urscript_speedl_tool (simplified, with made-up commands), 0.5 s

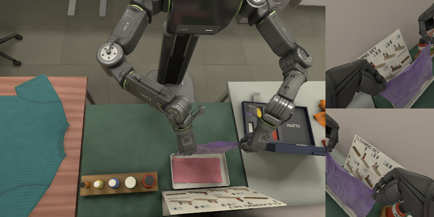R 178 742 136, 24 97 1, 21 -4 -98, 0, tips 14 28 104, 21 38 104, 3 38 105, -8 36 47, -18 35 43. L 375 741 147, -24 97 -1, 13 4 99, 0, tips 13 -30 104, 19 -39 104, 6 -37 105, -9 -36 47, -18 -35 43. Base. Camera 1814, 9 93 36, 100 -9 0

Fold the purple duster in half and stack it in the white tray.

right: speedl(in_tool([-0.023, 0.044, 0.067, 0.00, 0.00, 0.00]), a=5)
right: rq_move(255)
right: set_thumb([0.000, 0.000, 0.000])
right: set_index([0.000, 0.000, 0.000])
right: set_middle([0.000, 0.000, 0.000])
right: set_ring([0.000, 0.000, 0.000])
right: set_little([0.000, 0.000, 0.000])
left: speedl(in_tool([-0.026, -0.043, 0.068, 0.00, 0.00, 0.00]), a=5)
left: rq_move(255)
left: set_thumb([0.000, 0.000, 0.000])
left: set_index([0.000, 0.000, 0.000])
left: set_middle([0.000, 0.000, 0.000])
left: set_ring([0.000, 0.000, 0.000])
left: set_little([0.000, 0.000, 0.000])
set_base([0.000, 0.000, 0.000])
